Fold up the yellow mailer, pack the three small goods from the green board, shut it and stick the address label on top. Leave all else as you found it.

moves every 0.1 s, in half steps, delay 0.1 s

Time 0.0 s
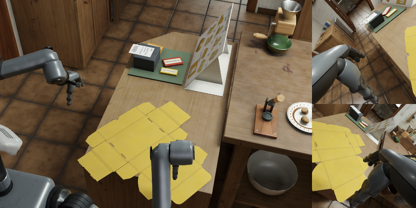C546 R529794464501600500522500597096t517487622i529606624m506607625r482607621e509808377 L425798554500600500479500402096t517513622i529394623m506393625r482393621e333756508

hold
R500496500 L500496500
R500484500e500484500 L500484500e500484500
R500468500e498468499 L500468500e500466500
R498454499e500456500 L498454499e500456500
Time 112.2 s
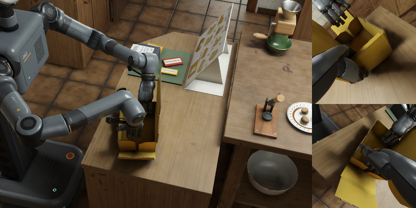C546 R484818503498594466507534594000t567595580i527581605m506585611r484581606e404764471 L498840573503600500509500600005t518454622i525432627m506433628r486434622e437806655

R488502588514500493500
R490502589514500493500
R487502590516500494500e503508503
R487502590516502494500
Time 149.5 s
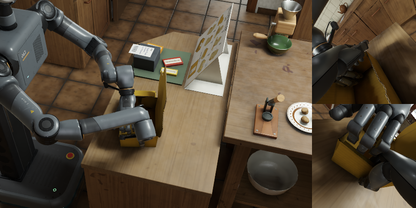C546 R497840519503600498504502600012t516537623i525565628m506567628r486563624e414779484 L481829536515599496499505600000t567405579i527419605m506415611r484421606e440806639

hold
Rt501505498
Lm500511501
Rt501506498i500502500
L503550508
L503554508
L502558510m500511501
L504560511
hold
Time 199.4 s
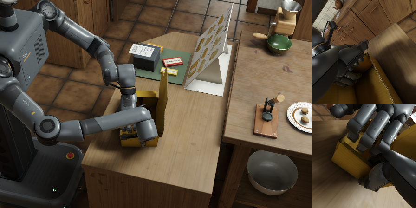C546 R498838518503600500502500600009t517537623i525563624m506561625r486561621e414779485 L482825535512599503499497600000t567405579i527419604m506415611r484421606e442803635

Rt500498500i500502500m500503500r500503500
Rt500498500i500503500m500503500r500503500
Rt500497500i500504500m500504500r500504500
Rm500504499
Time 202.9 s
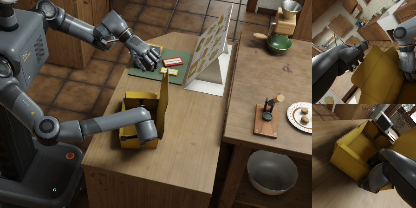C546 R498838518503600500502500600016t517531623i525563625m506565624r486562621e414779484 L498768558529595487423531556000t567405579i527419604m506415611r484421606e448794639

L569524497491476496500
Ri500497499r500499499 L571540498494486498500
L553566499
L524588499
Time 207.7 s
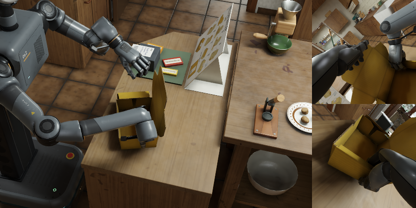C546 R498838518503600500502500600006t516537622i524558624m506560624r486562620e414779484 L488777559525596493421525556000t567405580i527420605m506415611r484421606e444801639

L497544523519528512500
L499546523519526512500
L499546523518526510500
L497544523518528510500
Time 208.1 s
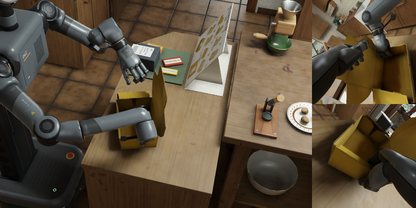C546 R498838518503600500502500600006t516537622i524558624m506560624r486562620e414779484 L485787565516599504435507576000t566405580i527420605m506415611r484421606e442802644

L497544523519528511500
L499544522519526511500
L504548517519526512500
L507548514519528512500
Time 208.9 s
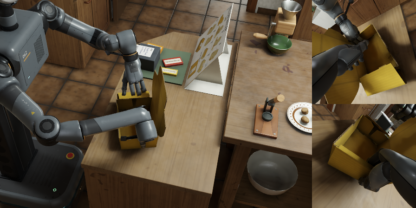C546 R498838518503600500502500600006t516537622i524558624m506560624r486562620e414779484 L487808573506596528473475593000t566405580i527420605m506415611r484421606e442801649

L518574508511514505500
L518582510
L511556509
L503520503
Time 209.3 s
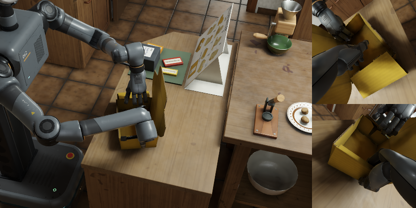C546 R498838518503600500502500600005t516537622i524558624m506560624r486562620e414779484 L491823575505593535485466593000t566405580i527420605m506415611r484421606e442802650

hold
hold
L505500519
L508500536500502500500
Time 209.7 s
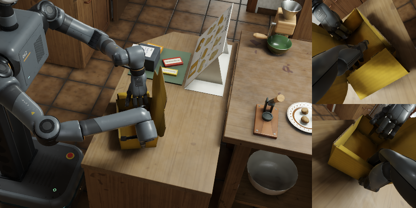C546 R498838518503600500502500600005t516537622i524557624m506560624r486562620e414779484 L491826576506593535485466593000t566405580i527420605m506415611r484421606e441803650

L508494536
L506488527
L506486527
L505490528
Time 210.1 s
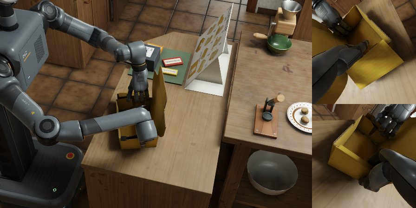C546 R498838518503600500502500600005t516537622i524557624m506560624r486562620e414779484 L492824583506594535485466593000t566405580i527420605m506415611r484421606e440803655

L505494528
L504498526
L502500516
hold
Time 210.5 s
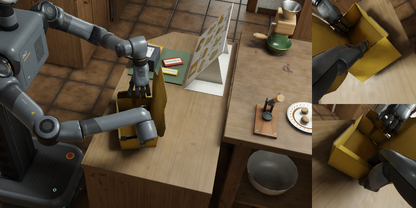C546 R498838518503600500502500600005t516537622i524557624m506560624r486562620e414779484 L493823588506594535486466593000t566405580i527420605m506415611r484421606e439802659

hold
hold
L499506497
L496512498
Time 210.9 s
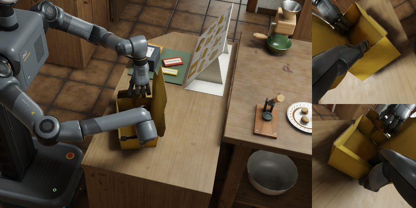C546 R498838518503600500502500600005t516537622i524557624m506560624r486562620e414779484 L493823590506593535485466593000t566405580i527420605m506415611r484421606e438802659

L494512499
L492512499
L491514501
L491516501
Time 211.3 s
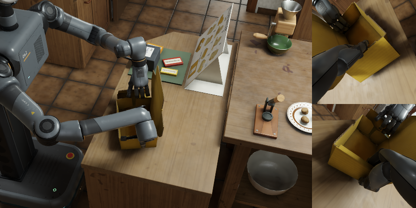C546 R498838518503600500502500600005t516537622i524557624m506560624r486562620e414779484 L492825589506594534485467593000t566405580i527420605m506417610r484421606e437803660

L491518501m500498501
L491520501
L490520502503500503500
L492520503m500497502
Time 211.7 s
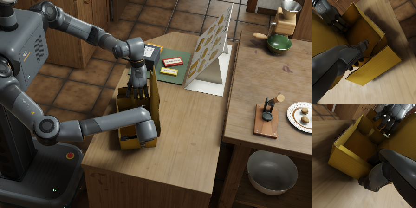C546 R498838518503600500502500600005t516537622i524557624m506560624r486562620e414779484 L491826589507594533484468594000t566405580i527420605m506417609r484421606e436804661

Rt501508498m500497498 Lm500496503
hold
hold
Lm500495504
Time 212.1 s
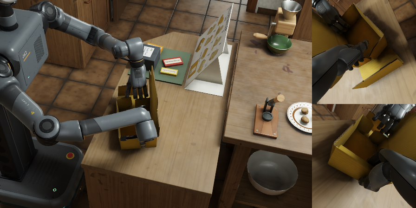C546 R498838518503600500502500600005t516537623i524557624m506560623r486562620e414779484 L490826589507594532484469594000t566405580i527420605m506417610r484421606e435805661

Rt502518494i499491497m500494498r500497499
Rt504530486i499484493m500490496r500495498
Rt505533482i499482491m500489495r500494498 Lm500494503
R502504501t506534482i498481491m500489495 Lm500494503
hold
R502506501 Lm500493503
Rm500489495
Lm500493503
Lm500493503
hold
Lm500492503
L497508501
L496488500507500505500
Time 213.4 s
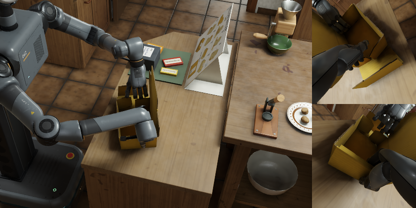C546 R498838518504600500502500600003t515538622i524557624m506559623r486561620e414779484 L490826589507594532484469594000t566405580i527420605m506416611r484421606e435805661

L478478499
L451480498m500499500
L429490498m500505498
L423500497m500506497
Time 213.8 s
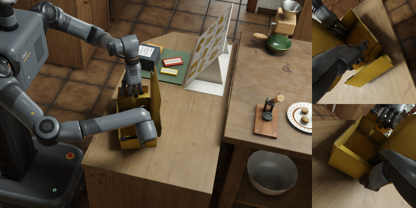C546 R498839518503600500502500600003t515538622i524557624m506559623r486561620e414779484 L483822589506594534485467593000t566405580i527420605m506410613r484421606e435805662

L440504498e484504522
L472502499e497496516
hold
hold
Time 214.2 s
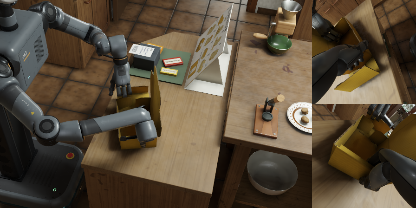C546 R498839518503600500502500600003t515538622i524557624m506559623r486561620e414779484 L472822589506594535485467593000t566405580i527420605m506415611r484421606e432806666

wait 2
L502502501
hold
Rt508533482
L503502499
hold
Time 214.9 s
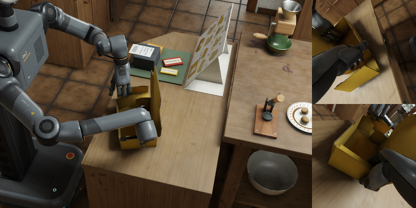C546 R498839518503600500502500600003t516538622i524557624m506559623r486561620e414779484 L473822589506594535485466593000t566405580i527420605m506415611r484421606e432806666

hold
L499506506
L501512509
L504514506
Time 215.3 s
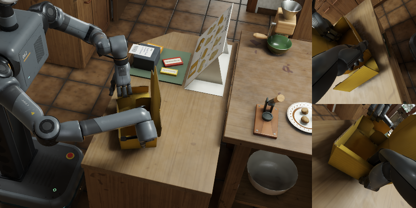C546 R498838518503600500502500600003t516538622i524557624m506559623r486561620e414779484 L473823589506594535485466593000t566405580i527420605m506415611r484421606e432807666

L507512499
L511514496
L514516493m500499501
L514518493
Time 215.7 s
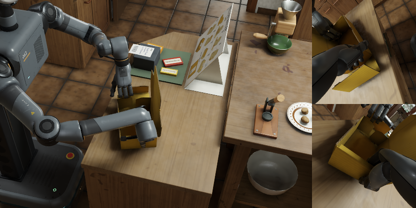C546 R498838518503600500502500600003t516538622i524557624m506559623r486561620e414779484 L474825589506594534485468593000t566405580i527420605m506417610r484421606e431807667

L511520494
L509520495m500497502
L509520495i500499500m500495502
Lm500494503
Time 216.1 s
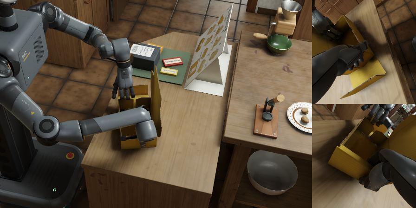C546 R498838518504600500502500600003t516538622i524557624m506559623r486561620e414779484 L476826587507594533485469594000t566405580i527421604m506419609r484421606e432807665

Li500498500m500494503
Li500498501m500494503
Li500498501m500493503
L503516503i500498501
L503500503i500498500m500493504
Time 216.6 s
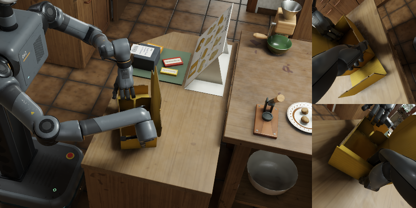C546 R498838518504600500502500600003t516538622i524557624m506559623r486561620e414779484 L476826587507595532485469594000t566405580i527420605m506418610r484421606e432807665

L503482499i500498500m500492504
L503468468499500502500i500500499
L500460435492502499500i500501500m500501499
L500474415488502497500m500505497
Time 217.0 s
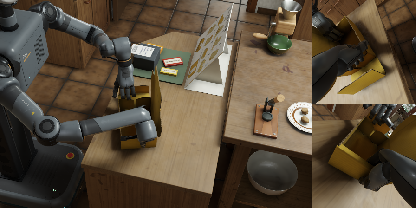C546 R498838518503600500502500600003t516538622i524557624m506559623r486561620e414779484 L477822585506595532485469594000t566405580i527418605m506410614r484421606e434806663

L502490409486502498500
L502498409486502498500
L502500409486502498500
L501500407484502497500
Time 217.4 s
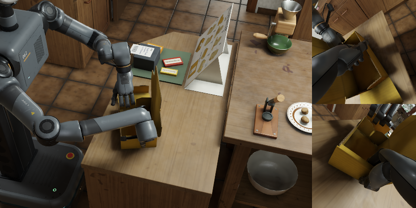C546 R498838518503600500502500600003t516538622i524557624m506559623r486561620e414779484 L477819565508597523486478597000t566405580i527419605m506415611r484421606e439805650

L501502407484500497500
L504508410485500496500
L507516414485502496500
L513522425486502496500
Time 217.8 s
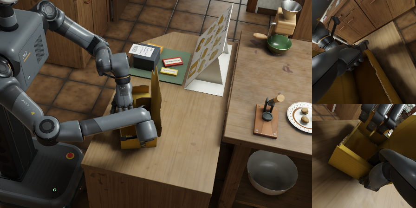C546 R498838518503600500502500600003t516538622i524557624m506559623r486561620e414779484 L477820545510599513486489598000t566405580i527419605m506415611r484421606e441805638

Rm500488494 L514528443488502497500
L509520469
L504508491496500500500
hold
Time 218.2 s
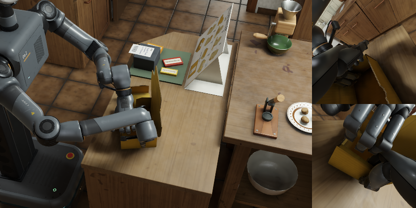C546 R498839518503600500502500600003t516538622i524557624m506559623r486561620e414779484 L479824532512599506488496599000t566405580i527419605m506415611r484421606e441805631

L502502501498500499500
hold
Rt506531485i499483493m500489495
Rt505524490i499487495m500491496r500496499 L504508502
